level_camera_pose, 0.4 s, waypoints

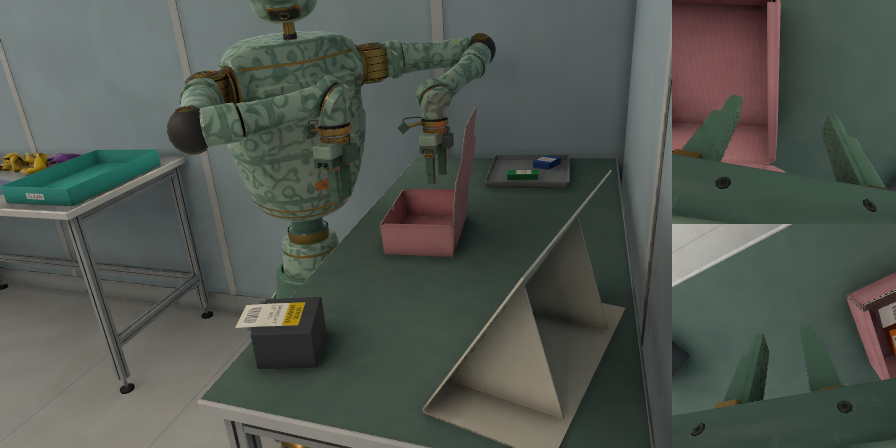R -35 404 1159, -1 100 -1, 55 1 83, 30. L 219 479 1444, 0 100 0, 50 1 86, 72. Base. Camera 595, -4 38 92, 99 12 0
R491601540499600499555501583030 L555620611500600500550501586072 B500500500

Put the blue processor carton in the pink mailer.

L577620641499600500558500581072
